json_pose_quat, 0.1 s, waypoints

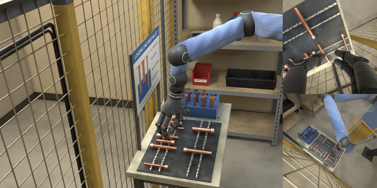R 769 -39 145, 16 9 -98, 23 97 13, 26, tips 0 -25 177, 15 24 178, -15 24 178. Base. Camera 140 1022 976, 52 -72 -46, -83 -55 -7
{"arm": {"position": [0.769, -0.039, 0.145], "rotation": [0.074, 0.119, 0.989, 0.056], "gripper": 0.026, "thumb": [0.000, -0.025, 0.177], "index": [0.015, 0.024, 0.178], "middle": [-0.015, 0.024, 0.178]}, "base": [0.000, 0.000, 0.000]}

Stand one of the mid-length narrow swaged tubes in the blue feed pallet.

{"arm": {"position": [0.758, 0.028, 0.119], "rotation": [0.045, 0.030, 0.998, -0.016], "gripper": 0.025, "middle": [-0.015, 0.023, 0.178]}, "base": [0.000, 0.000, -0.001]}
